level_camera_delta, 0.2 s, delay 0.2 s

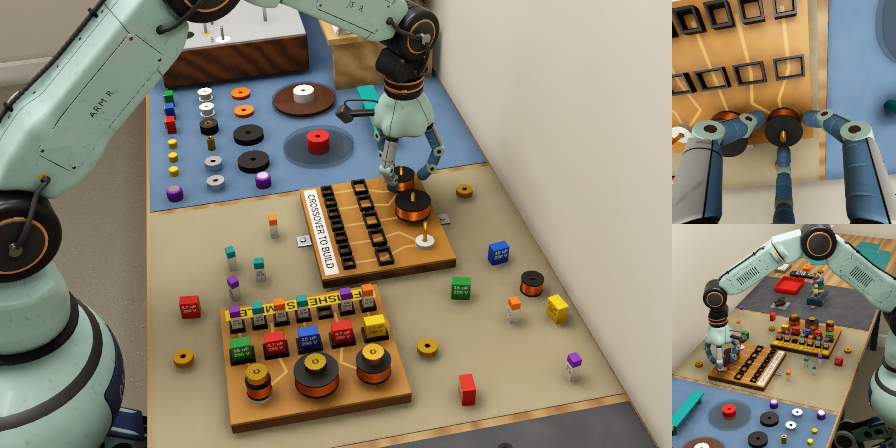R 69 757 1062, -2 100 0, 46 1 89, 49, tips 0 -33 147, 28 17 147, -29 16 147. Base. Camera 809, -3 63 78, 100 5 0

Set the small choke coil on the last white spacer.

R520462475500507499499t500500500i500501500m500500500
